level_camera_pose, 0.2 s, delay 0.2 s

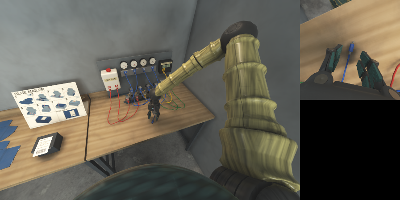R 29 705 531, -2 100 -8, -94 0 33, 54. Base. Head -17 44. Camera 759, 0 69 72, 100 0 0
R507676383498600492406500533054 B500500500 E500500

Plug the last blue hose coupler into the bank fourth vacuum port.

R507678383501600501406501534030
